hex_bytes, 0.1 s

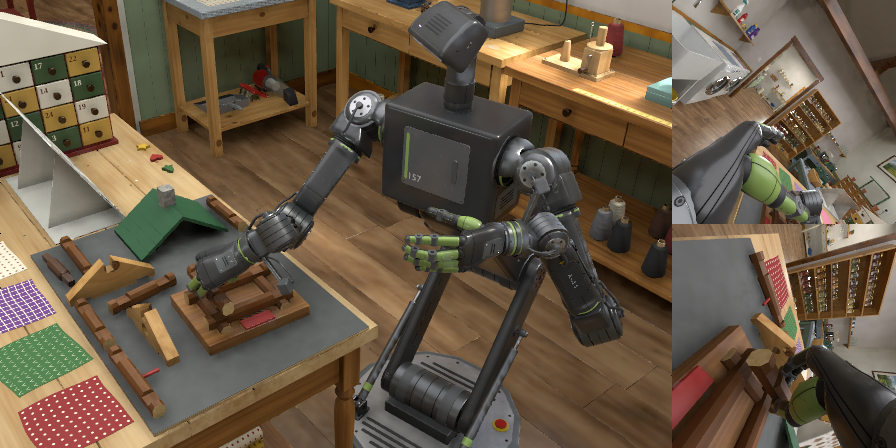R -259 942 1224, -35 77 53, -83 1 -56, 20, tips 15 28 124, 24 62 126, 7 63 125, -10 43 56, -22 42 51. L 152 686 1064, -91 -3 42, 42 4 91, 96, tips 15 12 123, 21 -106 124, 4 -106 125, -13 -107 122, -28 -104 102. Base. Camera 1049, 0 54 84, 100 0 0

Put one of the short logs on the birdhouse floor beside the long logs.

800800800800800800F10800800800800800800800800800800800800800800800800800800800800800000800800800800800800800800800800800800800800800800800800
